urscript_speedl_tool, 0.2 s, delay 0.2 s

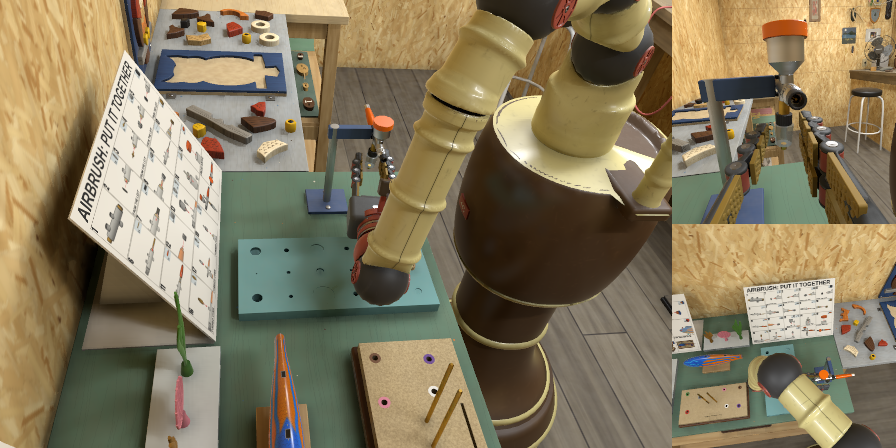R 123 593 802, 0 0 100, 100 1 0, 34. Base. Camera 713, 7 68 73, 100 -10 0

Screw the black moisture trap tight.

speedl(in_tool([0.001, -0.003, 0.000, -0.51, 0.01, 0.00]), a=5)
rq_move(220)
set_base([0.000, 0.000, 0.00])
